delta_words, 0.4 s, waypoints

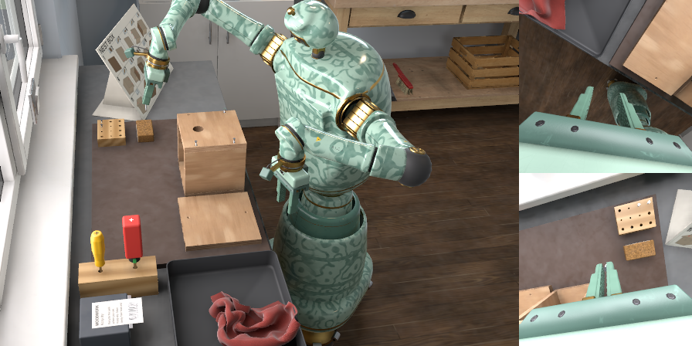R -294 998 1703, -28 96 -8, -21 2 98, 6. L 130 1028 1264, 0 100 0, -49 0 87, 44. Base. Camera 1215, 3 59 80, 100 -6 0

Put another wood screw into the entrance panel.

R right 113 up 62 near 43 tipaway 0 close 6 L right 0
